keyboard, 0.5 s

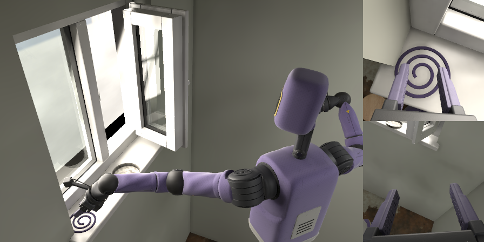R 460 607 1042, -95 30 12, 0 -36 93, 68. L -349 787 684, -66 74 10, 16 0 99, 38. Camera 2233, 0 54 84, 100 1 0

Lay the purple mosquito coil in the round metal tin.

L> d1 f42 w4 e1 x38
